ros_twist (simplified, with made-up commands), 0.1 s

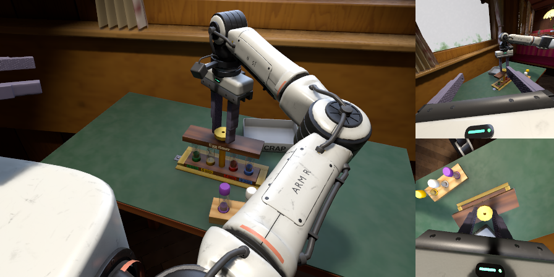R 552 -199 130, 0 0 -100, 66 75 0, 43. L 423 178 313, 65 -75 -13, -75 -66 2, 128. Base. Camera -40 -273 563, 78 15 -60, 19 -98 0

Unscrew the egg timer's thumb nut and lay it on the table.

right_twist: {linear: {x: 0.000, y: 0.000, z: 0.000}, angular: {x: 0.00, y: 0.00, z: 2.08}}
right_gripper: {position: 0.033}
left_twist: {linear: {x: 0.000, y: 0.000, z: 0.000}, angular: {x: 0.00, y: 0.00, z: 0.00}}
left_gripper: {position: 0.128}
cmd_vel: {linear: {x: 0.000, y: 0.000}, angular: {z: 0.00}}
